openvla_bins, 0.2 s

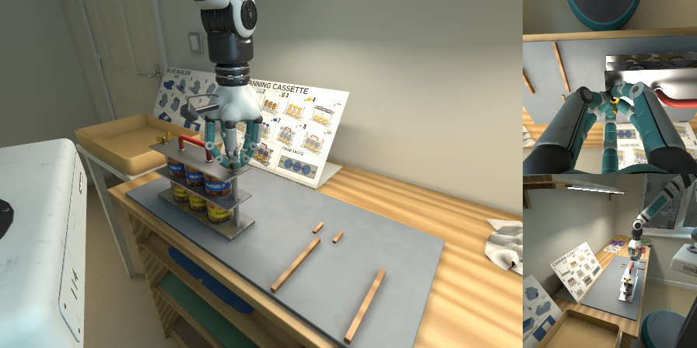R -48 -29 538, 1 88 48, 9 -48 87, 9, tips 0 -11 145, 19 -9 146, 11 13 146, -4 8 148, -7 -2 146. Base. Camera 1252, -1 -88 -48

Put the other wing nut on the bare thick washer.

129 127 129 128 128 128 0 128 128 128 128 128 128 128 128 128 128 128 128 128 128 128 128 128 128
